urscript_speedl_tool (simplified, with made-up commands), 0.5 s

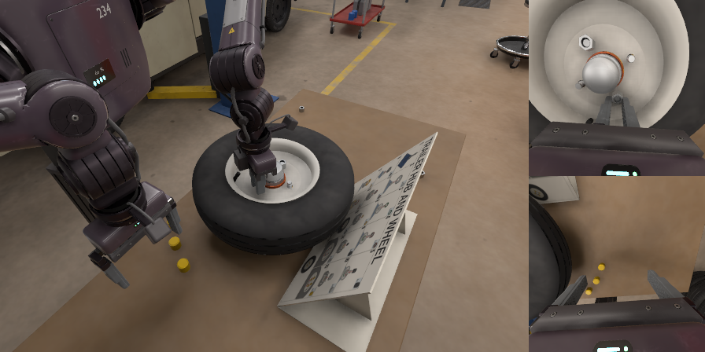R -212 443 264, -1 100 1, -55 1 -84, 110. L -34 507 475, 0 100 0, 42 0 -91, 18. Base. Camera 664, -3 71 71, 100 4 0

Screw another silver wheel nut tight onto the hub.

right: speedl(in_tool([0.000, 0.000, 0.000, 0.00, 0.00, 0.00]), a=5)
right: rq_move(0)
left: speedl(in_tool([-0.001, -0.005, 0.000, 0.00, 0.01, 0.86]), a=5)
left: rq_move(178)
set_base([0.000, 0.000, 0.000])
